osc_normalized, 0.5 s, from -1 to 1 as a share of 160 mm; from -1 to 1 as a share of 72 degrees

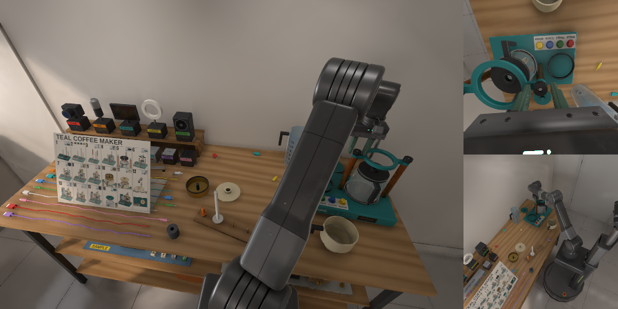R 622 -355 259, 0 0 -100, 7 100 0, 38. Base. Camera -83 11 780, 76 12 -64, 15 -99 0

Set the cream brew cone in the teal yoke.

[-0.211, 0.130, 0.144, 0.004, 0.001, 0.166, 0.36, 0.000, 0.000, 0.000]
